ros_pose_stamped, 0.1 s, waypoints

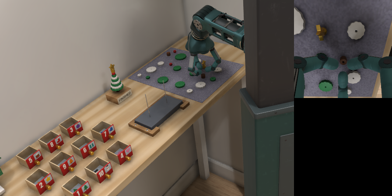R 338 122 876, 0 0 -100, -98 -19 0, 19, tips 0 -18 136, 15 9 136, -15 9 136. Base. Camera -827 353 1592, 83 -1 -55, -13 -98 -17
pose: {position: {x: 0.3382, y: 0.1224, z: 0.8755}, orientation: {x: -0.773, y: 0.635, z: 0.001, w: 0.001}}
gripper: {position: 0.0187}
thumb: {thumb_x: 0.0000, thumb_y: -0.0179, thumb_z: 0.1364}
index: {index_x: 0.0152, index_y: 0.0088, index_z: 0.1363}
middle: {middle_x: -0.0152, middle_y: 0.0088, middle_z: 0.1363}
base: {forward: 0.0000, left: 0.0000, turn_left: 0.000}

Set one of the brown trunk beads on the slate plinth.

pose: {position: {x: 0.3377, y: 0.1222, z: 0.8652}, orientation: {x: -0.771, y: 0.637, z: 0.002, w: 0.001}}
gripper: {position: 0.0192}
thumb: {thumb_x: 0.0000, thumb_y: -0.0173, thumb_z: 0.1369}
index: {index_x: 0.0158, index_y: 0.0091, index_z: 0.1364}
middle: {middle_x: -0.0158, middle_y: 0.0091, middle_z: 0.1364}
base: {forward: 0.0007, left: 0.0000, turn_left: 0.000}
